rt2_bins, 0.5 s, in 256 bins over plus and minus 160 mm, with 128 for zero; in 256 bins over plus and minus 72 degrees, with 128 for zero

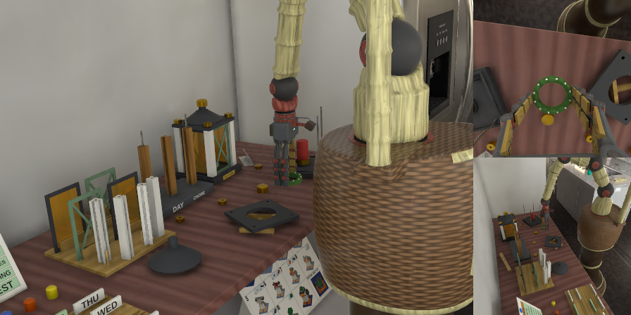R 473 -243 71, 1 0 -100, -22 98 -1, 85. Base. Camera -476 1175 697, 60 -74 -31, -79 -61 -7

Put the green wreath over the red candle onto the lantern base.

0 136 107 219 128 128 135 114 128 128 128
